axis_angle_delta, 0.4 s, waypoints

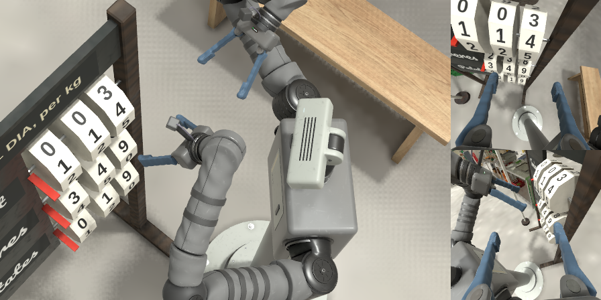R 262 -206 1428, 60 60 -53, 66 -75 -10, 124. L 406 -52 1388, 51 -43 -74, -65 -76 0, 124. Camera 416 667 3048, -9 -38 -92, -100 3 8

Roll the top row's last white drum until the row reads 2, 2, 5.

done
